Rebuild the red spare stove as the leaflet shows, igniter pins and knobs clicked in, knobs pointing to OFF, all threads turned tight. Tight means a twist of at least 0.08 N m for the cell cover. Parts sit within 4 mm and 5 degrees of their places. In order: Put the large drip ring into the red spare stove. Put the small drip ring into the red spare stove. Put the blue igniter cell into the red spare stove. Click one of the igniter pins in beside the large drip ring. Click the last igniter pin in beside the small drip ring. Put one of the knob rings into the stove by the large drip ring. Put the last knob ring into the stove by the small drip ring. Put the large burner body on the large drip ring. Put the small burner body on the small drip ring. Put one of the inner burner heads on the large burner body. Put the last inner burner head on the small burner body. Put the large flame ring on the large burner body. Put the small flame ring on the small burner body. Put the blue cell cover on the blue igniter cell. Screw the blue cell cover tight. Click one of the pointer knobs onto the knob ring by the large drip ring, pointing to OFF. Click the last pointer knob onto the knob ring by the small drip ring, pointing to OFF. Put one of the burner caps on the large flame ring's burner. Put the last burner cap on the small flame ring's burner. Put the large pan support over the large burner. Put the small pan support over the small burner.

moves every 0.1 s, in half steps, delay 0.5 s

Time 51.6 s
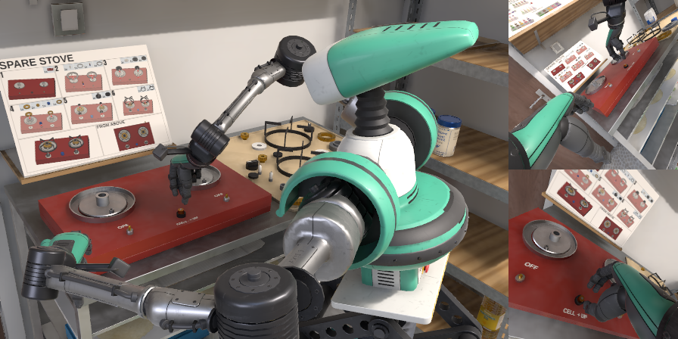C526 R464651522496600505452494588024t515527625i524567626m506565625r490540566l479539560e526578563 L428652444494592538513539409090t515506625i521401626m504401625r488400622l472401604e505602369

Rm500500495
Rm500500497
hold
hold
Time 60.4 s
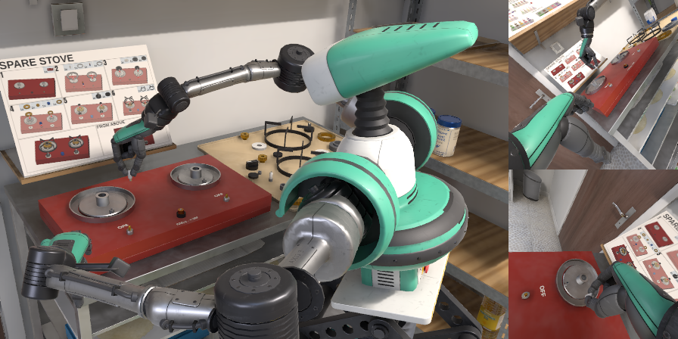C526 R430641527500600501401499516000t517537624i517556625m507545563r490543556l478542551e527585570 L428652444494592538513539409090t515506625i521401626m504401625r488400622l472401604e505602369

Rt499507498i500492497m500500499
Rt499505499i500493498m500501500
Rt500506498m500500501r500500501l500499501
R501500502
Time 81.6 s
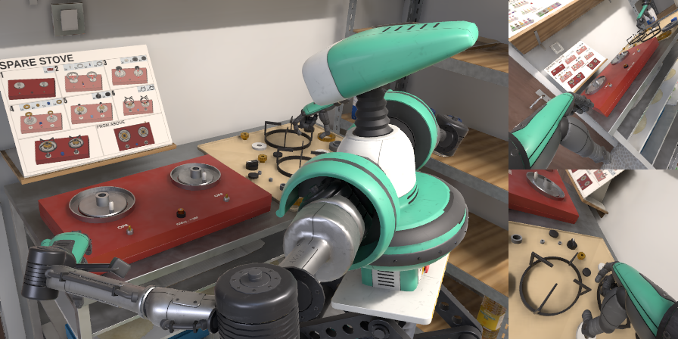C526 R555660642498600500401498516038t515511614i515583614m506544574r490540566l479539559e637629583 L428652444494592539513539409090t515506625i521401626m504401625r488400622l472401604e505602369

R503520501
hold
hold
hold
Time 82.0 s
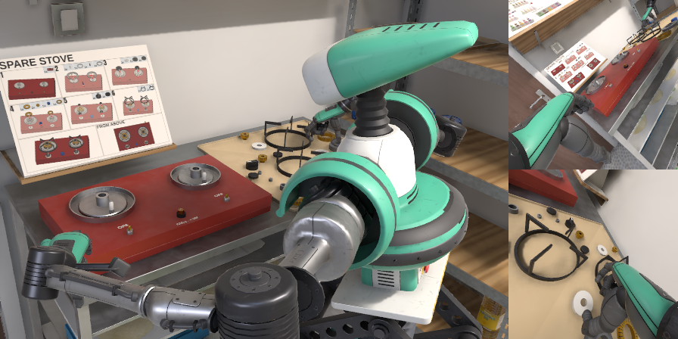C526 R565670653500600500401500516038t515511614i515583614m506544574r490540566l479539559e636629584 L428652444494592538513539409090t515506625i521401626m504401625r488400622l472401604e505602369

R498512501
R497524499
R497524499
R500520500t500503496i500497496
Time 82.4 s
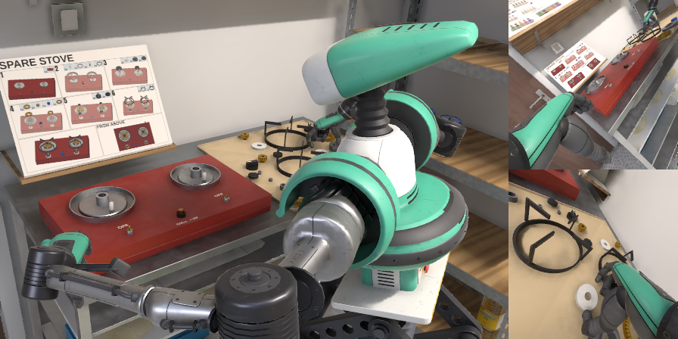C526 R566675653500600500401500516038t515511614i515583614m506544574r490540566l479539559e636630583 L428652444494592538513539409090t515506625i521401626m504401625r488400622l472401604e505602369

R500512500t500503500i500497500m500500499
R500508500t500506499i500494499m500500497r500500498l500500498
R500506500t501508499i501493498r500500497
Rm500500497l501500497
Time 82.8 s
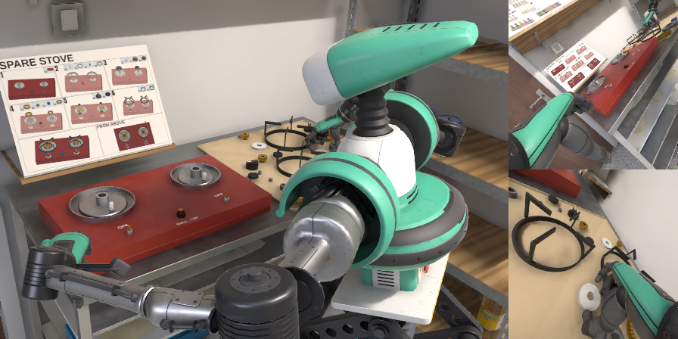C526 R566679653500600500401500516038t515511614i515583614m506544574r490540566l479539559e636630583 L428652444494592538513539409090t515506625i521401626m504401625r488400622l472401604e505602369

Rm500500497r500500497
R498502501t500507499m500500497r500500497l501501498
R498490501m500500497r500500497l500500498
R500474500i500497499m500500497r500500497l500500498
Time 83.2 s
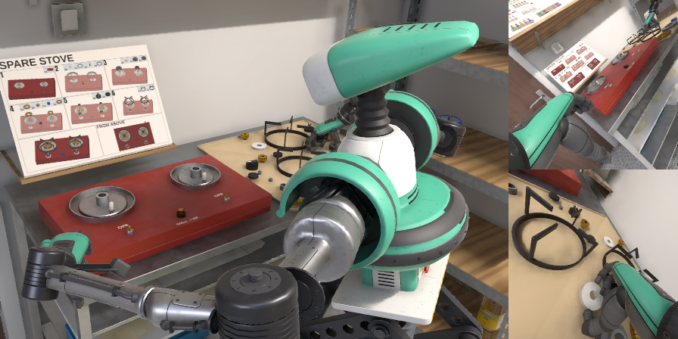C526 R566680653500600500401500516034t515512612i515578613m506544572r490540565l479539558e636630583 L428652444494592539513539409090t515506625i521401626m504401625r488400622l472401604e505602369

R500464500i500496499m500500497l500500498
R500464500t501504499m500500497r500501497l500501498e498502501
R499478498i501495499m500500497l500501498
Rm500501498l500501498
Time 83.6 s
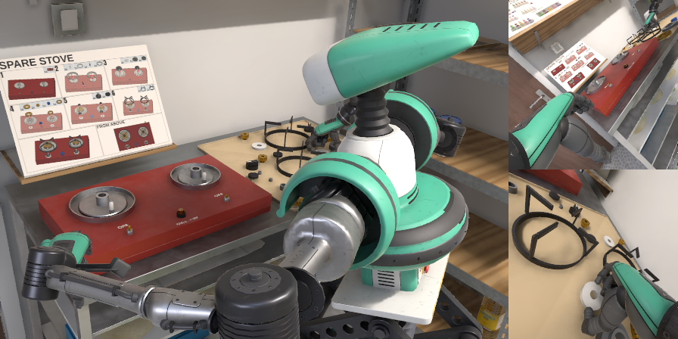C526 R566681653500600500401500516030t515515610i516576611m506544569r490540561l479540556e636630583 L428652444494592538513539409090t515506625i521401626m504401625r488400622l472401604e505602369

Rm500501498r499501499
hold
R500496500
R499476498r500502499l500501499
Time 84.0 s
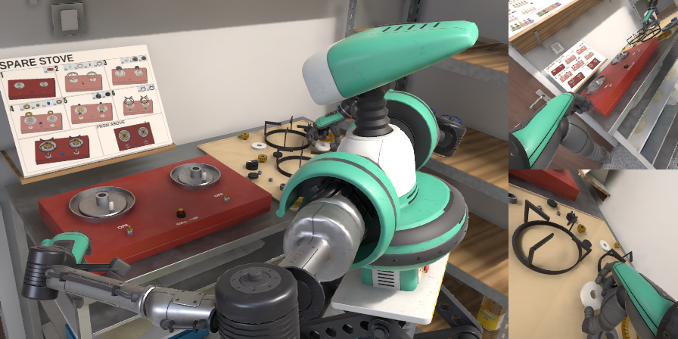C526 R566674653500600500401500516030t515516610i516577611m507544565r491540558l479540553e636629583 L428652444494592538513539409090t515506625i521401626m504401625r488400622l472401604e505602369

R494454494
R478438480
R462434469
R444442454e494494508
R431454441e492496509
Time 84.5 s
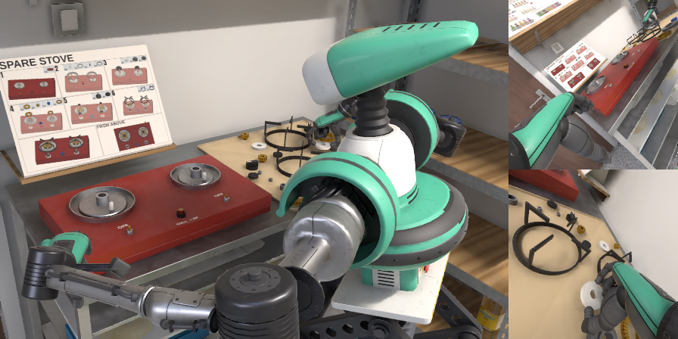C526 R566673653500600500401500516030t515516610i516577611m507545562r490541557l478541551e636630583 L428652444494592538513539409090t515506625i521401626m504401625r488400622l472401604e505602369

R423470435e491492511
R420482432e490488514
R419492430e490488514
R420496428e485484518
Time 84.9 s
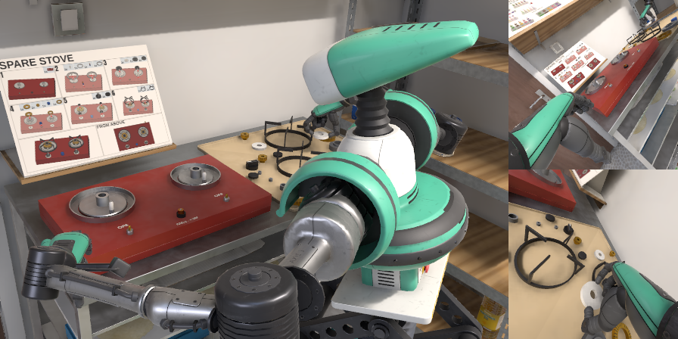C526 R561661649500600500401500516030t515516610i516577611m507545562r490543556l478542550e636627584 L428652444494592538513539409090t515506625i521401626m504401625r488400622l472401604e505602369

R422496427e482482521
R426498424
R427496421
R426496419
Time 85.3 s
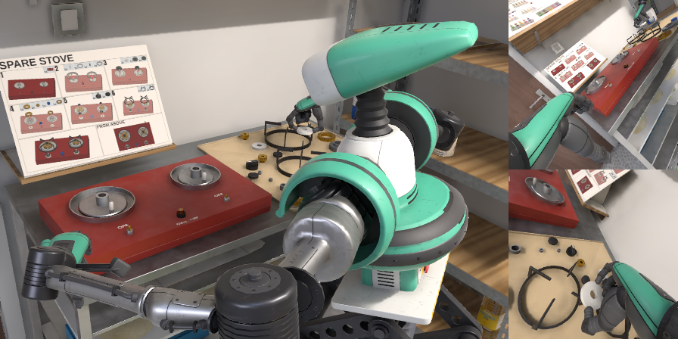C526 R545654636501600501401500516030t515516610i516577611m507545562r490543556l478542550e634626586 L428652444494592538513539409090t515506625i521401626m504401625r488400622l472401604e505602369

R428496419
R430496418
R432496418
R434496417
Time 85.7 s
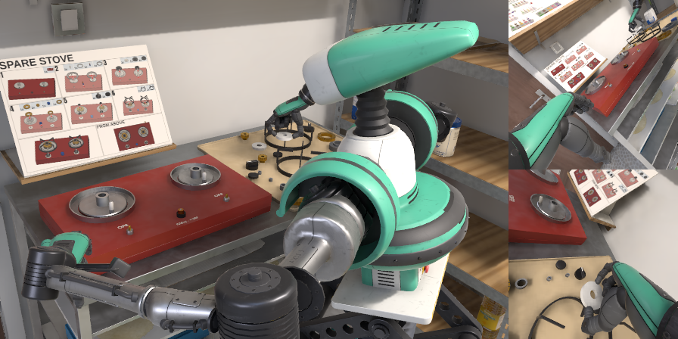C526 R528654619501600501401501516030t515516610i516577611m507545562r490543556l478542550e630621591 L428652444494592538513539409090t515506625i521401626m504401625r488400622l472401604e505602369

R434496417499498503500
R433496415e417452524
R435496414e408444516 Le500500500
R435496414e401446508
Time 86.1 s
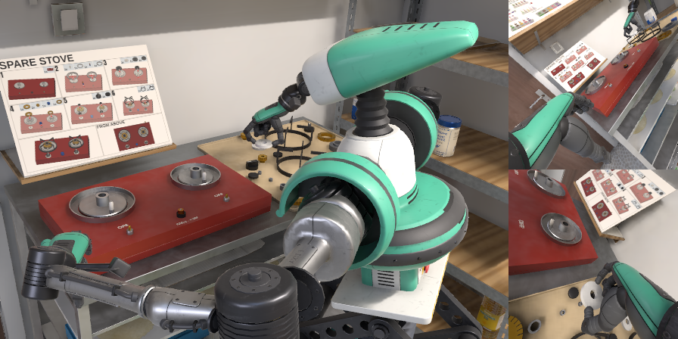C526 R512653602501600501401501516030t515516610i516577611m507545562r490543556l478542550e620613599 L428652444494592538513539409090t515506625i521401626m504401625r488400622l472401604e505602369

R437498414e398448499
R437496414
R437494414
R437494414
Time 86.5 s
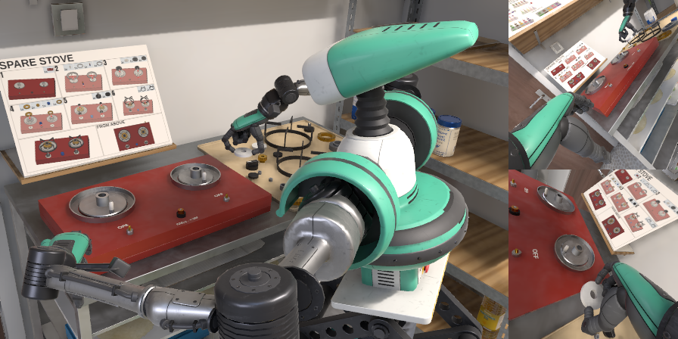C526 R498652583500600500401500515030t515516610i516577611m507545562r490543556l478542550e603603605 L428652444494592538513539409090t515506625i521401626m504401625r488400622l472401604e505602369

R437496414e397472463
R437496414e402472455
R437496414
R437496414
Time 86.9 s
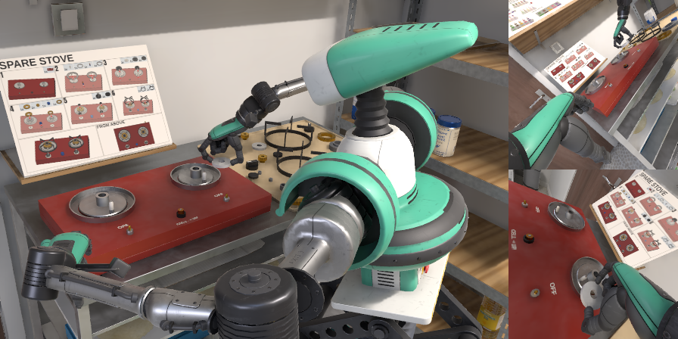C526 R483652565500600501401500515030t515516610i516577611m507545562r490543556l478542550e580591605 L428652444494592538513539409090t515506625i521401626m504401625r488400622l472401604e505603369

R439496413
R439494413e422494432
R437496416e429496429
R437496416e432506424
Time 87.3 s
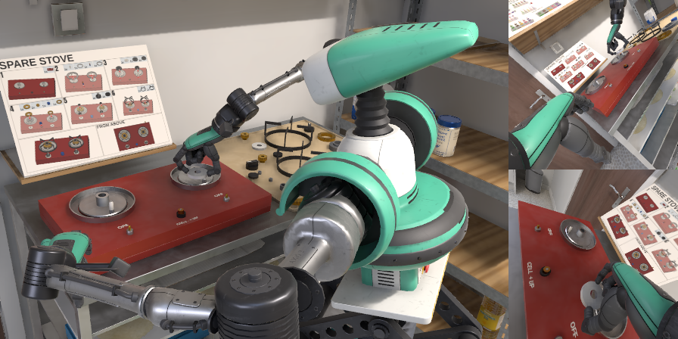C526 R469651546500600501401500516030t515516610i516577611m507545562r490543556l478542550e557585597 L428652444494592538513539409090t515506625i521401626m504401625r488400622l472401604e505602369

R438502418e438510422
R441510421e446518421
R451522436e456524433
R464532455e468528450
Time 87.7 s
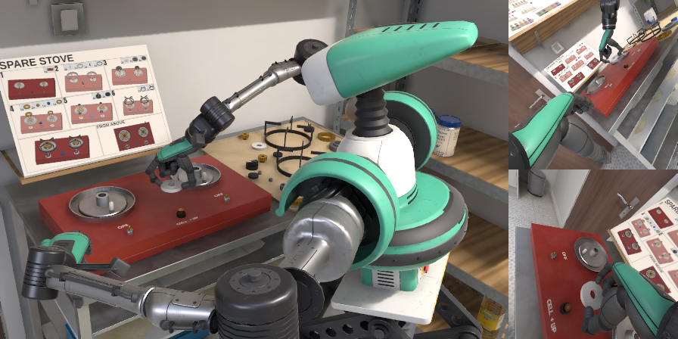C526 R456650526500600501401500516030t515516610i516577611m507545562r490543556l478542550e538583583 L428652444494592538513539409090t515506625i521401626m504401625r488400622l472401604e505603369

R480538477e481522470
R492530494
R499520503
hold
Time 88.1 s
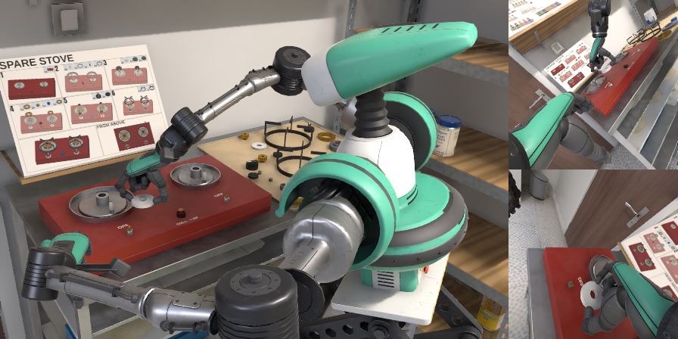C526 R442651508500600501401500516030t515516610i516577611m507545562r490543556l478542550e524586565 L428652444494592538513539409090t515506625i521401626m504401625r488400622l472401604e505603369

hold
hold
R503502501
R503508503
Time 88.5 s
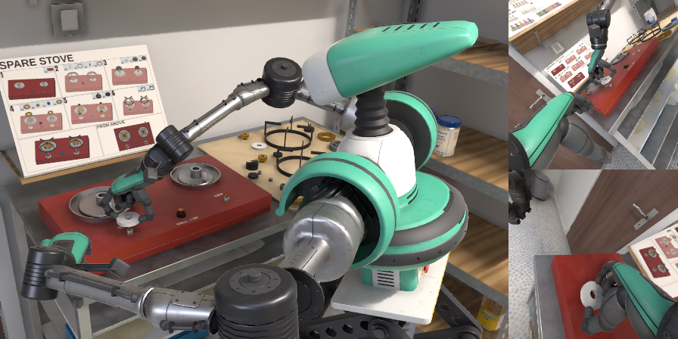C526 R437659501500600501401500516030t515516610i516577611m507545562r490543556l478542550e519590557 L428652444494592538513539409090t515506625i521401626m504401625r488400622l472401604e505602369

R501512502
R500514500
R502514499
R502514499
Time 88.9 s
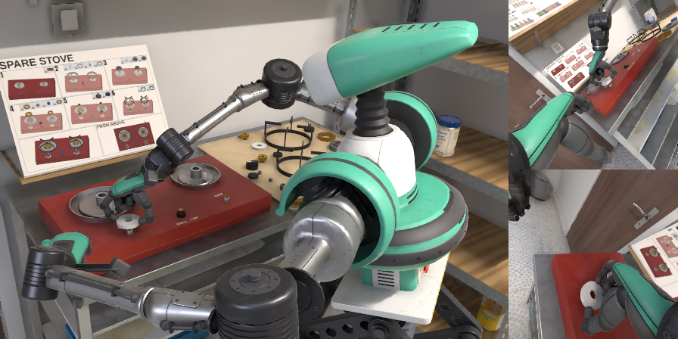C526 R437659501499600501401499516030t515516610i516577611m507545562r490543556l478542550e519591558 L428652444494592538513539409090t515506625i521401626m504401625r488400622l472401604e505603369

R500514500
R500512500
R500512500
R500510500
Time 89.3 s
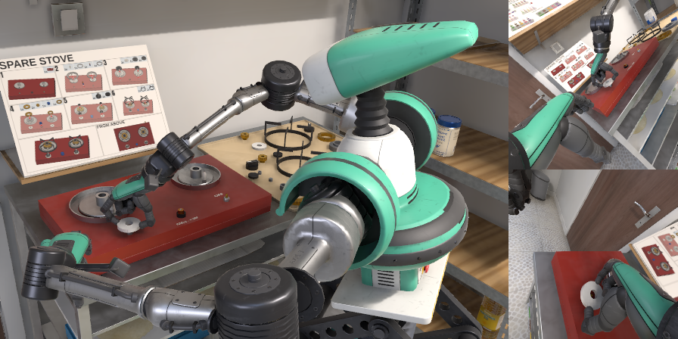C526 R437662502499600501401499516030t515516610i516577611m507545562r490543556l478542550e519592558 L428652444494592538513539409090t515506625i521401626m504401625r488400622l472401604e505603369

R501506502
hold
hold
hold
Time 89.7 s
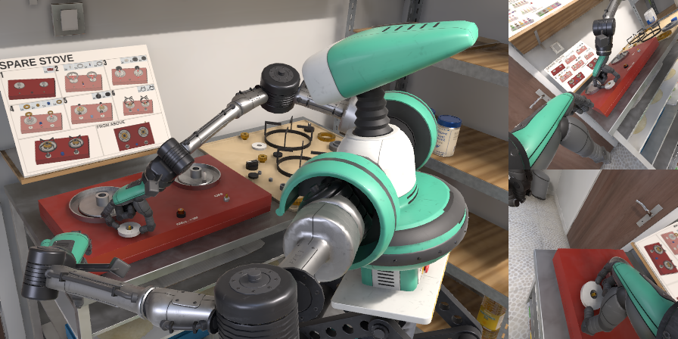C526 R437665502499600501401499515030t515516610i516577611m507545562r490543556l478542550e519594558 L428652444494592538513539409090t515506625i521401626m504401625r488400622l472401604e505603369

R500498500
R500496500t499503500i500496499
Rt500501500i500499500
Rt500500501i500500501
Rt499499502i500501502
Rt499499504i500502504
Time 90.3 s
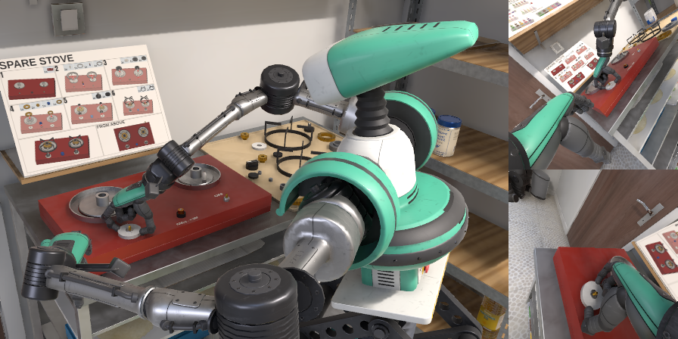C526 R437666502499600501401499515030t516516610i516577611m507545562r490543556l478542550e518594558 L428652444494592538513539409090t515506625i521401626m504401625r488400622l472401604e505603369

Rt499499503
R502496499i500500501
R503480501500502500500
R502456506500506500500
